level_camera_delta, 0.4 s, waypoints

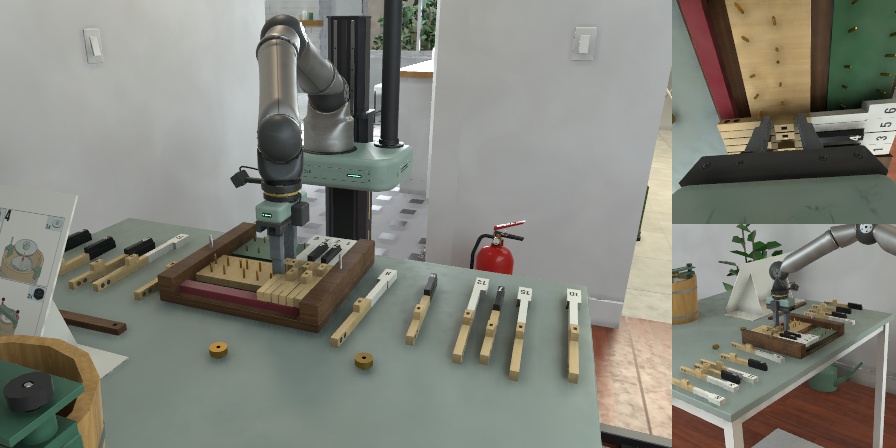R -93 402 900, 0 100 0, 37 0 93, 38. Base. Camera 464, 0 34 94, 100 0 0

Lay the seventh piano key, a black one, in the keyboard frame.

R501480497500500500500 B500500500
